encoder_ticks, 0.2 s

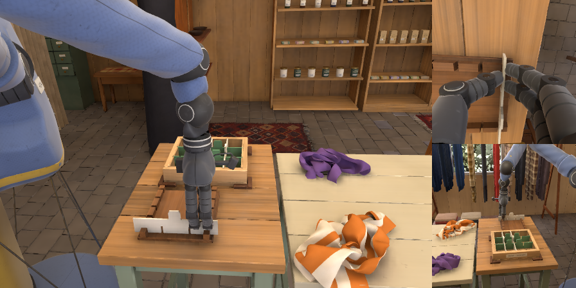R joints 8 118 -24 131 -65 8 -111, 414 -627 54, -3 -9 -100, -55 -83 9, 0, tips 0 -12 176, 15 9 177, -15 9 178. Torso joints 553. Camera 160 -1190 549, 42 80 -44, 88 -48 -3
2133,3388,1780,3543,1305,2136,789,0,0,-12,176,15,9,177,-15,9,178,553

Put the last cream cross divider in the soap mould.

2134,3388,1780,3543,1304,2136,789,0,0,10,165,15,-9,170,-15,-8,170,553
